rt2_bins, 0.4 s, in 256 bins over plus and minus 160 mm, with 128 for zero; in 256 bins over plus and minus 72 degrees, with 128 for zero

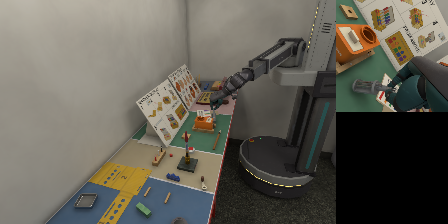R 513 446 885, 9 -25 -96, 99 14 6, 0, tips 16 46 120, 16 63 122, 7 33 71, -8 28 64, -17 31 57. Base. Camera 412 1566 1413, 33 -84 -43, -94 -32 -9

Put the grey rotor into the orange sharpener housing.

0 126 140 136 98 123 128 254 128 128 128 128 128 128 128 128 128 128 128 128 128 128 128 128 128 128
